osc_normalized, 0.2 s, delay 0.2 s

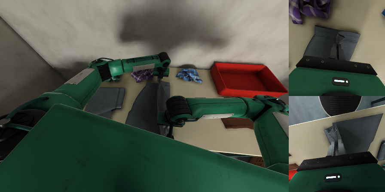R 294 -48 181, 0 1 -100, -19 98 1, 10. L 668 61 102, 11 3 -99, 20 -98 0, 4. Base. Head 17 57. Camera 124 17 698, 51 16 -84, 29 -96 0

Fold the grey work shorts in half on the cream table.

[0.000, 0.003, 0.000, 0.000, 0.000, 0.000, 0.89, 0.000, 0.002, 0.000, 0.000, 0.000, 0.000, 0.95, -0.001, 0.003, 0.001, 0.000, 0.000]
